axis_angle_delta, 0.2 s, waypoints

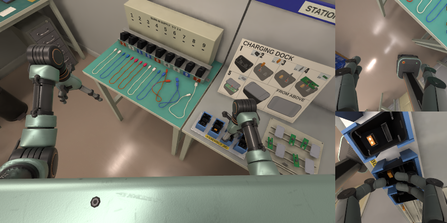R 391 -319 858, -16 -8 -98, 58 -82 -3, 16, tips 0 -18 129, 12 15 131, -12 16 130. L 506 361 1050, 0 0 -100, 0 -100 0, 126, tips 0 75 145, 12 -74 147, -12 -74 147. Base. Camera 118 0 1645, 47 -1 -88, -1 -100 0

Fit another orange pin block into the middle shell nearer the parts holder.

right position: -0.8 -1.0 1.1; rotation: 0.43 -0.10 0.90 0.8; gripper: 1.5; thumb: 0.0 0.2 0.1; index: 0.0 -0.1 0.0; middle: 0.0 0.0 0.1
left position: 0.0 0.0 0.0
base: 0.0 0.0 0.0
